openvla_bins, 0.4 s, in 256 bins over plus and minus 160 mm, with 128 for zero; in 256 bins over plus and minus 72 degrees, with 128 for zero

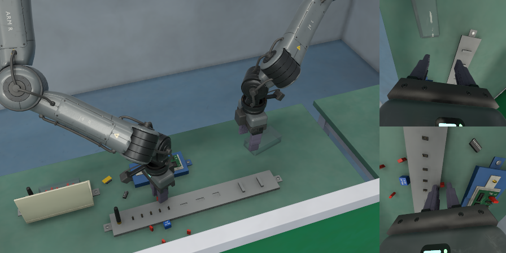R -86 196 1144, 1 71 70, -61 -55 57, 21. L 174 35 1176, 0 71 70, 31 67 -68, 62. Base. Camera 969, -1 -71 -70

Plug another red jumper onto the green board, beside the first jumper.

128 129 129 128 128 128 24 128 128 128 128 128 128 168 128 128 128
